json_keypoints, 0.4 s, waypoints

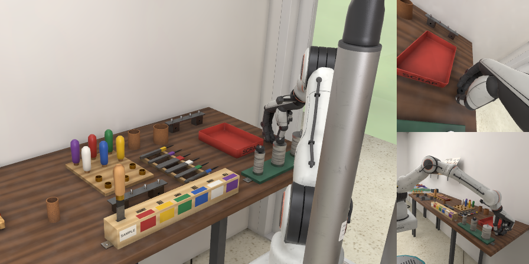R 594 -547 821, 1 0 -100, 97 -25 1, 20, tips 21 47 176, 34 87 178, 9 89 178, -14 61 80, -31 59 72. Base. Camera -352 689 1512, 68 -62 -40, -66 -75 4
{"arm": {"points": [592.8, -547.5, 941.3, 574.2, -542.0, 821.2, 613.1, -551.8, 821.4], "thumb": [21.5, 46.6, 176.5], "index": [34.2, 87.0, 178.4], "middle": [9.3, 89.2, 178.4], "ring": [-14.5, 60.9, 79.5], "little": [-31.2, 59.2, 72.3]}, "base": [0.0, 0.0, 0.000]}

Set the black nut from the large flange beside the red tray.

{"arm": {"points": [591.6, -546.7, 972.1, 562.6, -538.5, 851.9, 622.4, -553.6, 852.3], "thumb": [21.3, 33.4, 176.5], "index": [34.1, 99.0, 177.8], "middle": [9.3, 100.9, 177.8], "ring": [-14.5, 58.9, 84.6], "little": [-30.7, 57.3, 76.3]}, "base": [-0.2, 0.1, -0.001]}
